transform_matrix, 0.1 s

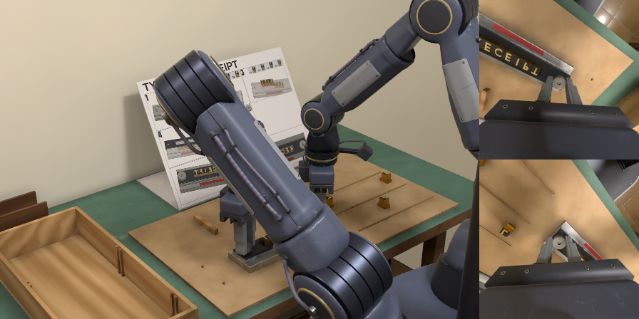R 409 -81 54, 0 0 -100, -76 65 0, 24. L 410 112 54, 0 0 -100, -42 91 0, 24. Base. Camera -537 820 803, 73 -53 -43, -60 -80 -2
right matrix: -0.655 -0.756 0.001 0.409 -0.756 0.655 0.000 -0.081 0.000 0.000 -1.000 0.054; gripper: 0.024
left matrix: -0.906 -0.424 -0.003 0.410 -0.424 0.906 -0.002 0.112 0.003 -0.001 -1.000 0.054; gripper: 0.024
base: 0.000 0.000 0.000

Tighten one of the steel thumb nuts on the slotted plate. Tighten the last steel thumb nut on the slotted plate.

right matrix: -0.798 -0.603 0.000 0.410 -0.603 0.798 0.000 -0.080 0.001 0.000 -1.000 0.054; gripper: 0.039
left matrix: -0.972 -0.235 -0.004 0.410 -0.235 0.972 -0.002 0.113 0.004 -0.001 -1.000 0.053; gripper: 0.039
